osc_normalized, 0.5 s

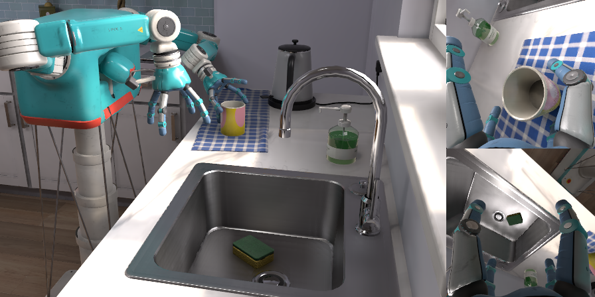R 438 -398 1116, 14 0 -99, 17 98 3, 126, tips 0 -72 123, 73 0 123, 0 73 123, -73 0 123. L 471 74 1006, 70 -40 -60, -50 -86 -1, 105, tips 0 59 123, 96 0 109, 0 -59 123, -91 0 113. Camera 780 -1455 1506, -20 90 -39, 98 22 0

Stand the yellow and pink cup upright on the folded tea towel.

[0.000, 0.000, 0.000, 0.000, 0.000, 0.000, -1.00, 0.000, 0.000, 0.000, 0.000, 0.000, 0.000, 0.000, 0.000, 0.000, 0.000, 0.000, 0.000, -0.103, 0.062, 0.166, 0.000, 0.000, 0.000, -0.68, 0.000, 0.000, 0.000, 0.000, 0.000, 0.000, 0.000, 0.000, 0.000, 0.000, 0.000, 0.000]
